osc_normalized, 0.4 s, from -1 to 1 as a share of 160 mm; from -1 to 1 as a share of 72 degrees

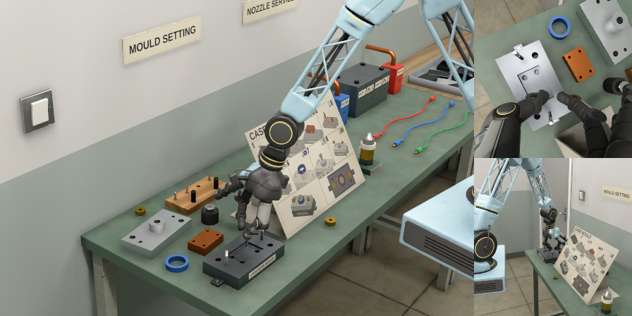R 496 413 85, 17 25 -95, 94 -33 8, 14, tips 0 -20 176, 30 123 158, 0 18 178, -30 123 158. Base. Camera -574 1440 1023, 66 -61 -45, -67 -74 2

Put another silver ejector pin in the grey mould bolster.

[0.590, 0.117, 0.125, 0.027, -0.047, -0.162, 0.80, 0.000, 0.000, 0.000, 0.000, 0.006, -0.005, 0.000, 0.000, 0.000, 0.000, 0.007, -0.005, 0.000, 0.000, 0.000]
